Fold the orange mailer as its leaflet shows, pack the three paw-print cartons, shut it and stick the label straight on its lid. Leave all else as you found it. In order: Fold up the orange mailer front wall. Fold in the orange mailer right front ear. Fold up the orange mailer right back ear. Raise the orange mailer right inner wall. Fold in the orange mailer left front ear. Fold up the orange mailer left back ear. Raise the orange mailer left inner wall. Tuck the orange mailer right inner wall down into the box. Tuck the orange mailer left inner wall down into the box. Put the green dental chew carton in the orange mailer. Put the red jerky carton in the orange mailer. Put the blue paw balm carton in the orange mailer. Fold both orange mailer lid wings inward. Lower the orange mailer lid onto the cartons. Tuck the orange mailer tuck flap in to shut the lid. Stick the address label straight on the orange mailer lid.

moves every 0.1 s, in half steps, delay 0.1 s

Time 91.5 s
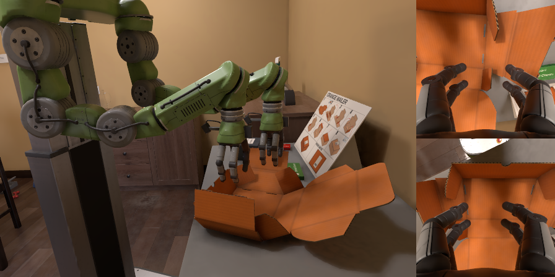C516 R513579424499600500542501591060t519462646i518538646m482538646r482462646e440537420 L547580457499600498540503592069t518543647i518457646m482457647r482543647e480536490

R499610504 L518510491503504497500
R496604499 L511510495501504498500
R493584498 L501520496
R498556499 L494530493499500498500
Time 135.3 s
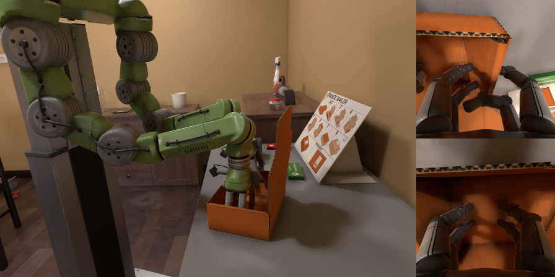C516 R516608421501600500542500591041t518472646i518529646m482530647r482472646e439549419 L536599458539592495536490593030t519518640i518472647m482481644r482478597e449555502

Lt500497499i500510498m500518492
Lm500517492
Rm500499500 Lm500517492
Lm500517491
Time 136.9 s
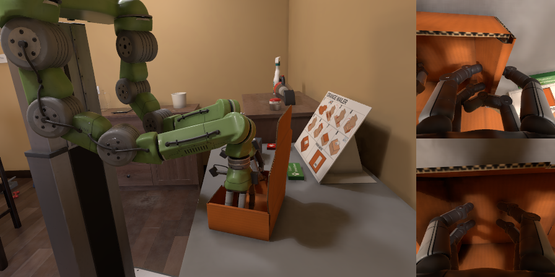C516 R516608421501600501542499591041t518472647i518528647m482528647r482472647e439549419 L536599457539592495536490593017t519520641i518487645m482493641r482478597e449555502

Ri500507501
Rm500501500
hold
Rt500499500 L502502501
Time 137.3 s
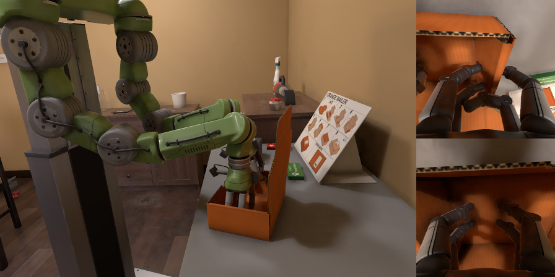C516 R516608421500600500542500591041t518473647i518529647m482527646r482473647e440549419 L536599457539592495536490593017t519520641i518487645m482493641r482478597e449555502

L501502498
Ri500506502 L501502496
Ri500506502
Ri500506502r500492502 L501500498492500502500
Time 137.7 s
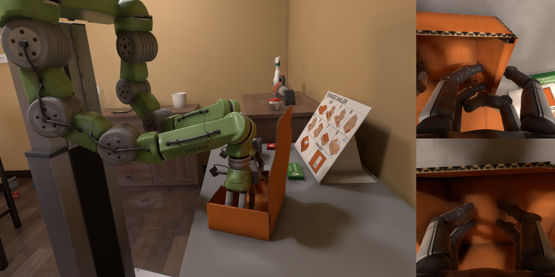C516 R516608421501600500541500591041t518472647i518529646m482527646r482472647e440549419 L536599457539592495536490593017t519522642i518489645m482494640r482478597e449555502

Ri500506502 L502498499485500504500
L503498503475498507500
L503498503470498510500m500511494
L503500505468498511500m500512493
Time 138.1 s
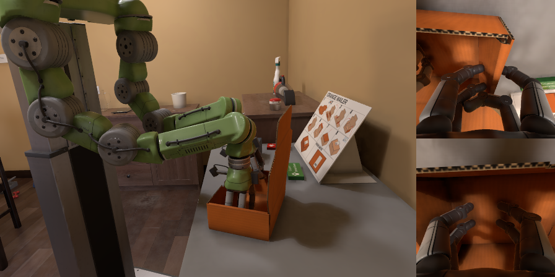C516 R516608421501600500542500591041t518472647i518528646m482528646r482472647e440549419 L536598457535592481536506593015t519522642i518491644m482495640r482478597e448555504

L503500505470500510500i500507497m500513492
L503500505473498509500i500506498
L505500503479498506500i500505498m500515491
L504500501486498504500i500506497m500516490
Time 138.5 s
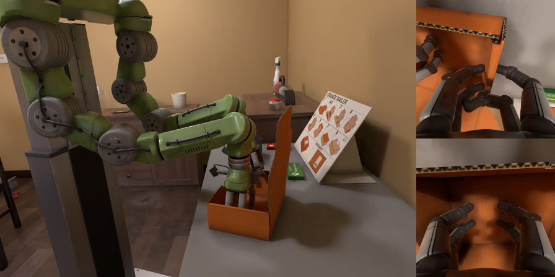C516 R516608421501600500542500591041t518472647i518528646m482528646r482472646e440549419 L536597458529589465535524591014t519522642i518492644m482493641r482478597e447555506

Ri500505502
hold
hold
L497490497503504489500
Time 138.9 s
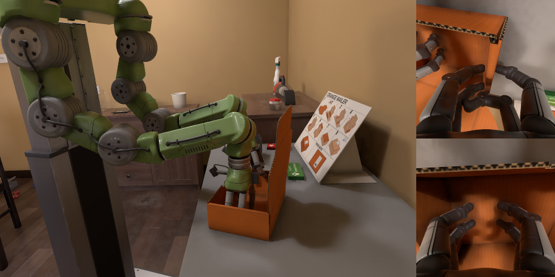C516 R516608421501600500542500591041t518472647i518528646m482528646r482472647e440549419 L536597458528588462535527589014t519522641i518492644m482493641r482478597e447555506

L495478495507508480500
L495474495506504478500
Rt500501500 L497474497504494478500i500507496
Rr500493502 L499480498503484479500i500510495m500508495
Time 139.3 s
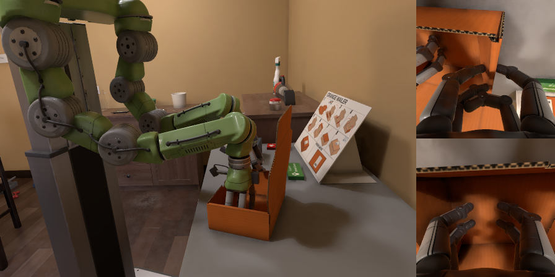C516 R516608421500600500542500591041t518471647i518528646m482528646r482471646e440549419 L535593457540585465541517590013t520522642i518493643m482504634r482479598e441557508

Ri500505503 L499486498501478481500i500511494m500508494
L501492498499482488500m500507496
L501496496m500506496
Li500508496
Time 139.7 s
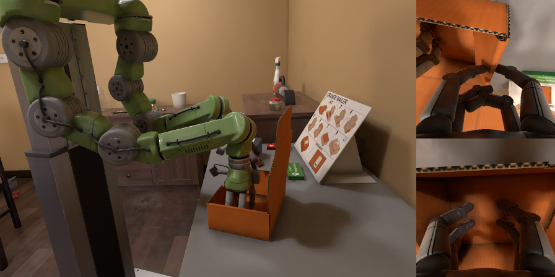C516 R517608421501600500542499591040t518472647i518527647m482528646r482471647e440549419 L536591458551580470532514594010t520521642i518495642m482507631r482480598e437557510

Ri500506502r500494502
Lt499509501i500490503m500496506r500500507
Lt499502500i500489501m500484509r500504510
Ri500507502r500495502 Lt499501500m500484509r500507513
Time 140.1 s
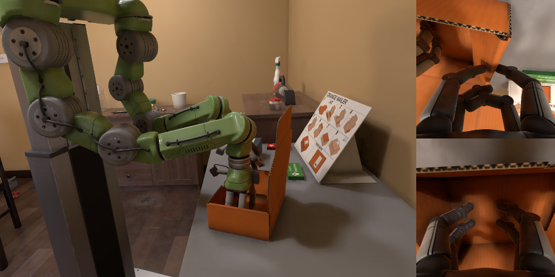C516 R517608421501600500542499591040t518472647i518528647m482528646r482471647e440549419 L536590457552580470532514594017t519525643i518492642m482504635r482480600e437557510

Rt500501500 Lt499499500i500491499m500482508r500508513
Lt499501500i500490499m500482507r500509513
Lt500502500i500489500m500482506r500511512
Lt500502500i500486501m500484503r500512511
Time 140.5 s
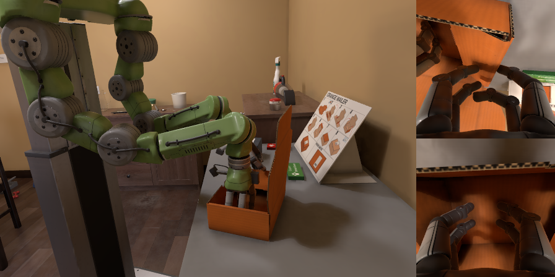C516 R516608421501600500542499591040t518472647i518528647m482528646r482472647e440549419 L536590457551580470532514594031t518526643i518480642m482482645r482489616e437557510

Lt500502500i500483502m500485501r500513511
Lt499502500i500481502r500514510
Li500481501r500514509
Lt499502500i500484500r500514508
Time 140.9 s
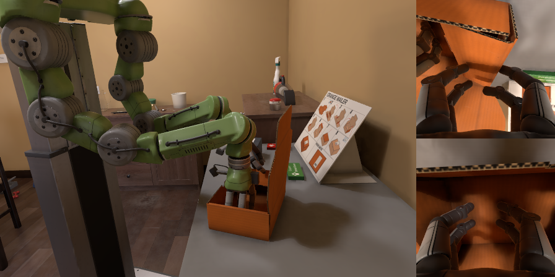C516 R516608421501600500542499591040t518472647i518528647m482528646r482472647e440549419 L536590457551580470532514594054t518529643i518460644m482466647r482505629e437557510

Rr500495502 Li500501500r500511506
Lt500502500i500510500r500508506
Lt501503502i500505503m500502500r500512510
L500500500501500502500t502504504i500506503m500505500r500508510
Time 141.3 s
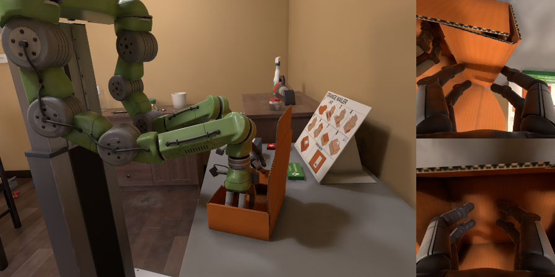C516 R516608421501600500542499591040t518472647i518528647m482528646r482472647e440549419 L536590457551580470532514594059t517532643i518457644m482465647r482519638e437557510

Ri500506501 L500500500501500504500t501503503i500509502
L502500499502500506500i500512500m500506499
L501500498502500506500i500512500m500506500
Rt500499500 L499500498502500506500t500496499i500504499m500505499r500495499
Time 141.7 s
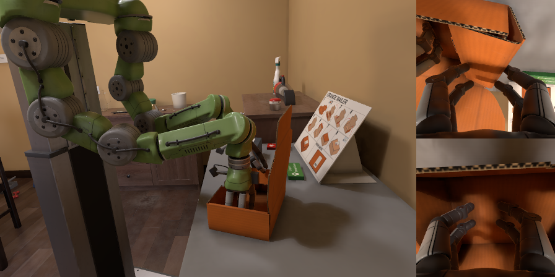C516 R516608421501600500542500591040t518473647i518529646m482528646r482472646e439549419 L535590458549582471532514594056t518536647i518465647m482470647r482526647e438557509

Ri500505502 L499500498502500506500t500481496i500523494m500523493r500475491
L502500499502500506500t500468489i500539483m500539481r500459479
L501500498502500506500t500467486i500543478m500541476r500459474
Lt500481492i500521491m500519489r500482489
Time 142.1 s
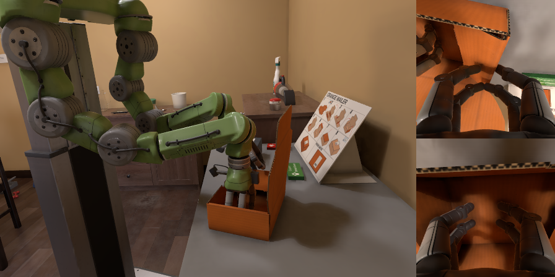C516 R516608421501600500542500591040t518472646i518528646m482527646r482472646e439549419 L535590458546584472531515594014t518521644i518491639m482493640r482503638e440556509

L498498494501500502500t500481493i500504502m500519492r500482493
Rm500501501 Lt500487497i500492507m500511498r500490499
Lt501494499i500486508m500503501r500498502
Lt501497500i500485506m500500501r500502502
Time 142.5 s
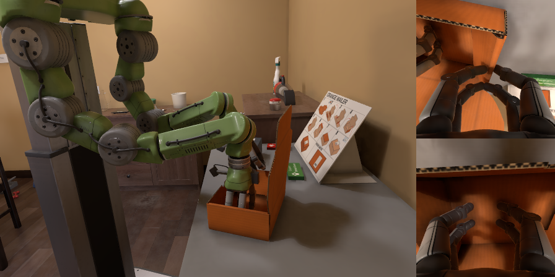C516 R517608421501600500542500591040t518472646i518528646m482527646r482471646e439549419 L535590458545585472531515594014t518520645i518490642m482491643r482503642e440556508

Li500491503r500501501
Rr500496502 Lt500497499i500495501m500498501r500503501
Rm500502500 Lt500498500i500497501m500496502r500504502
Rr500496502 Lt500499500i500496501m500495502r500505502
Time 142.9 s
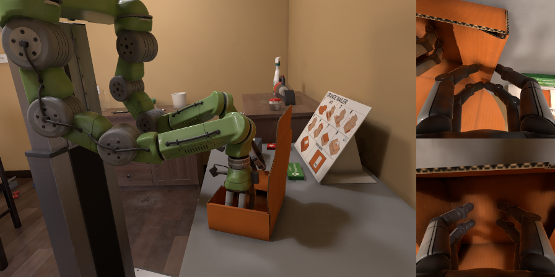C516 R516608421501600500542500591040t518472646i518528646m482528647r482471646e439549419 L535590458545585472531515594025t519522646i518481645m482490644r482506643e441556508

Lt500499500i500496501m500495502r500505502
Rr500497502 Lt500500499i500496501m500496501r500504502
Ri500506503m500501501 Lt500500499m500496501r500503501
Lt499500500i500498500
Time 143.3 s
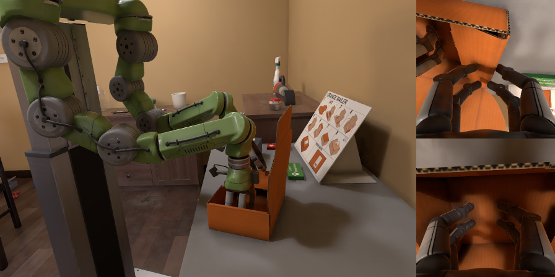C516 R516608421501600500542500591040t518472646i518528646m482529646r482472646e439549419 L535590458545585472531515594032t518524646i518477646m482485646r482511646e441556508

Lt500500501r500502500
Li500499500m500498500
Rr500496502 Li500499500
Lr500501500
Rm500500499
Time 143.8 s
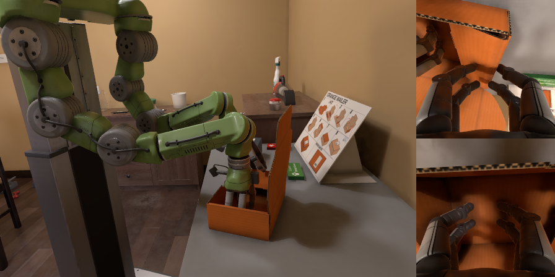C516 R516608421501600501542499591041t518472646i518528647m482529647r482472647e439549418 L535590457545585472531515594034t518526647i518475646m482481646r482513646e440556508

Ri500506502m500500499 Li500496500m500496501r500505501
Lt500498500i500494500m500489501r500513501
Lt500497500i500492500r500513501
Lt500496499i500493500r500511500
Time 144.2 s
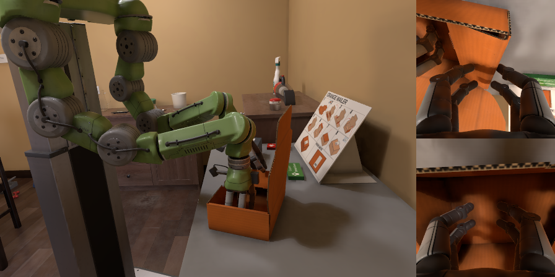C516 R516608421501600500542499591040t518472646i518528647m482528646r482472647e439549418 L535590457545585472531515594038t518525647i518471646m482475647r482521647e440556508

Li500496500
Rr500497502 Lt500496498i500501500
Ri500506501 Li500507500
Lt501497498i500512500r500501500
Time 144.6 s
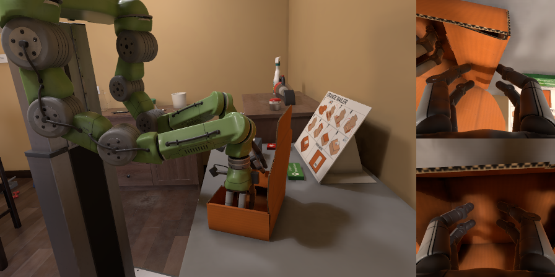C516 R516608421501600500542499591040t518472646i518528647m482528646r482472647e439549419 L535590458545585472531515594041t518524646i518468646m482470647r482529647e440556508

Lt501497499i500514499
Li500514498
Ri500505502 Lt500497500i500509498
Lt499497501i500501499
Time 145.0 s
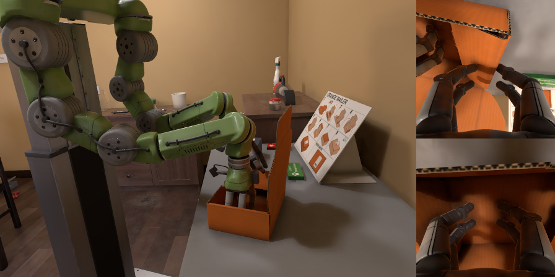C516 R516608421501600500542500591041t518472646i518529646m482528646r482472647e439549419 L535590457545585472531515594029t519525646i518480646m482470647r482529647e440556508

Li500492500
hold
Ri500504502 L503506497505502511500t500500499i500486502
L507514494509506525500t500500498i500485502
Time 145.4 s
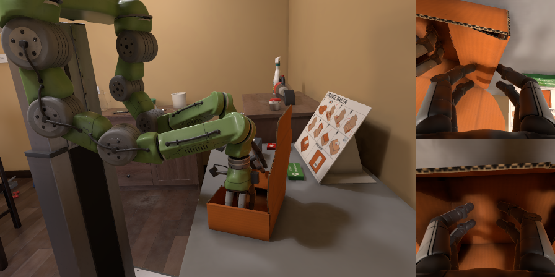C516 R516608421501600500542500591041t518472646i518529646m482528646r482472647e439549419 L535590458542586473531514594036t518524647i518472646m482470647r482529647e442556507

L507518494513510534500i500486501
Rr500496502 L505520497516510535500t501499498i500494501
L501520498521510534500t501498499i500506500
L499522496525508531500t501498500i500511499
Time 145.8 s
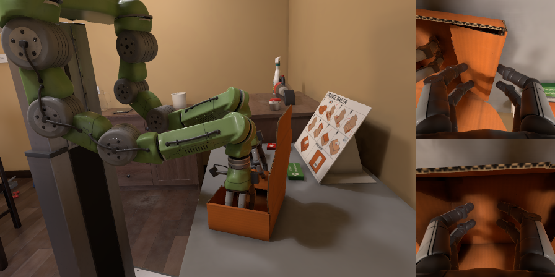C516 R516608421501600500542500591041t518472646i518529646m482528646r482472647e439549419 L535595457519596481534512593048t519525645i518461647m482470647r482529647e455551501

L495524495526508526500t501497502i500510499
L491526498527510522500t500497503
L491530498521508517500t499496503m500501499
L496532499513504509500
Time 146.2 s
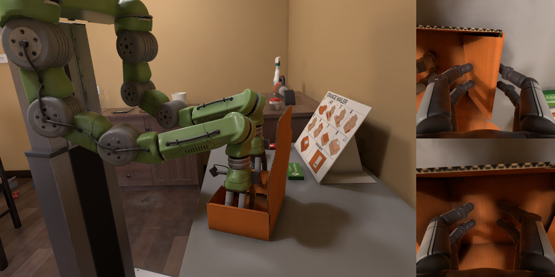C516 R516608421501600500542500591041t518472646i518528646m482528646r482472647e439549419 L533600457502600498539501592039t519525649i518470646m482470647r482529647e465546495

Rt500500501i500504503 L498534499
L499534498t500500496i500502500m500500501
L501526498t500503494i500503500
Ri500504502 L501514498500500500500t500506493i500504499
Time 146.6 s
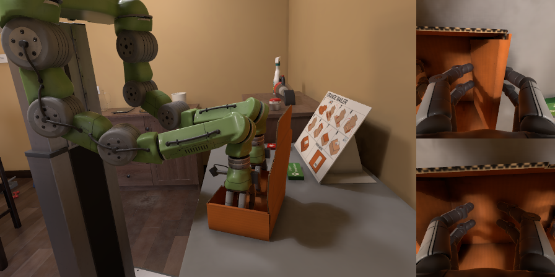C516 R516608421501600500542500591040t518472647i518528647m482528646r482472647e439549419 L533606458501600500540500592038t518525648i518471646m482470647r482529647e465547494

Lt500502494
Rr500497502 Lt500499499i500503500
Lt500496503i500502500
Lt500497505
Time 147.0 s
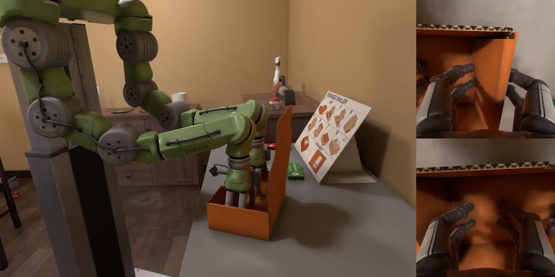C516 R516608421501600500542500591040t518472647i518528647m482528646r482472647e440549419 L533607457501600500540500592038t518527643i518473646m482471647r482529647e465548494

Rt500500499 Lt500496505
Lt500495505
Rr500497501 Lt500493503
Ri500504501 Lt500493501
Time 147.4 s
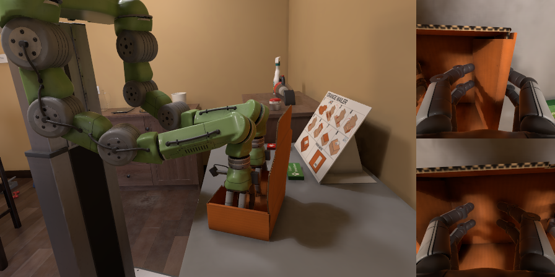C516 R516608421501600500542500591040t518472646i518528647m482528646r482472647e439549419 L533606457501600500540500592037t518525649i518473646m482471647r482529647e465548494

Lt500493497
Lt500492495i500499500m500502499r500499500
L500502500t500489496m500506499r500495500
Lt500494498
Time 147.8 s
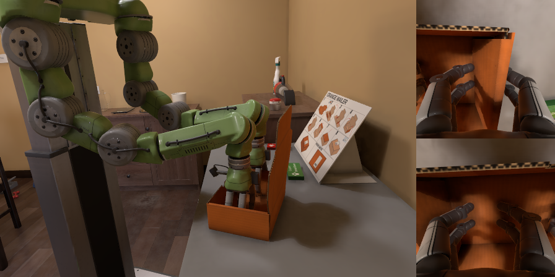C516 R517608421501600500542500591040t518472646i518528646m482528646r482471646e439549419 L533607458501600500540500592035t518522648i518471646m482472647r482528647e465548494

Rt500500501 L502498499t500496499m500501500r500495500
L502498499r500495500
Ri500504502 L502498501r500495500
L503498503r500495500
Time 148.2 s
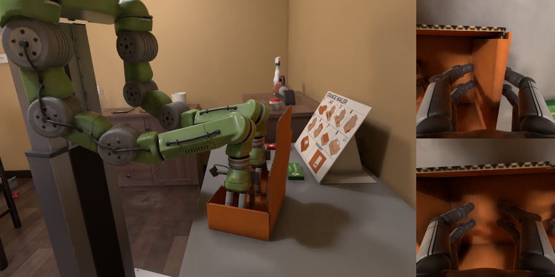C516 R516608421501600500542500591040t518473647i518528646m482528646r482472646e439549419 L533607458501600500540500592035t518522648i518471646m482471647r482523647e465548495

Lm500501500r500495500
Rt500499500r500497502 L503500503t500488496i500513497m500515496r500488496
L501500504t500476489i500532488m500534486r500471486
Rt500498500 L501498504t500466481i500546476m500547474r500458473
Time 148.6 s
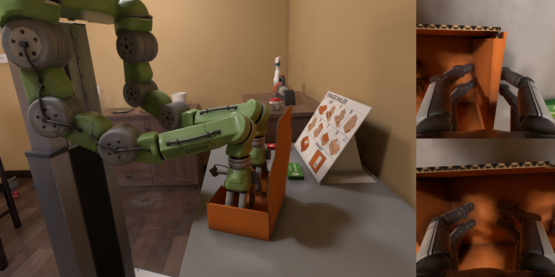C516 R516608421500600500542500591040t518473646i518528646m482528646r482472646e440549419 L534607459501600500540500592023t518516646i518477645m482477645r482516645e465548495

L503498503t500467480m500543475r500459472
L501494498t500470482i500533481m500535480r500461473
Rr500499502 L501492498t500471482i500528484m500529483r500463474
Ri500505503r500500502 L502492499
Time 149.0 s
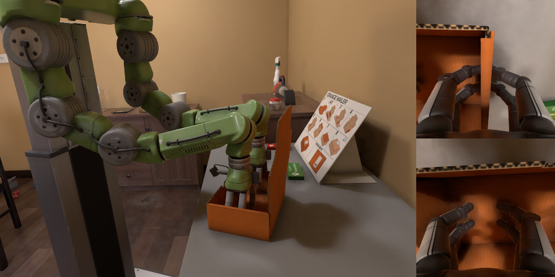C516 R517608421501600500542500591040t518471646i518527646m482528646r482470646e439549419 L534607461500600500540500592003t518508644i518490641m482490641r482508643e465548495

Rt500500501 Li500529483m500530482
Ri500506503r500500502 Lm500531482
Rt500501500
Rr500501502
Lt500475485i500528485m500529484r500467477
L501498498t500488494i500513494m500514494r500483491
Ri500506502r500501501 L501506498t500501500i500501500m500501500r500499500
